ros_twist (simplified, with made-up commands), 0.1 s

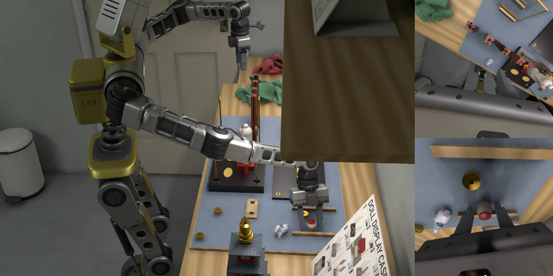R 580 -409 31, 1 -34 -94, 100 2 0, 44. L 470 223 304, 0 0 -100, 10 -100 0, 57. Base. Camera 197 -1653 1186, 6 84 -54, 99 -10 -6

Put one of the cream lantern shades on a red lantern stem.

right_twist: {linear: {x: 0.000, y: 0.000, z: 0.000}, angular: {x: 0.00, y: 0.00, z: 0.00}}
right_gripper: {position: 0.040}
left_twist: {linear: {x: 0.000, y: 0.000, z: 0.000}, angular: {x: 0.00, y: 0.00, z: 0.00}}
left_gripper: {position: 0.057}
cmd_vel: {linear: {x: 0.000, y: 0.000}, angular: {z: 0.00}}
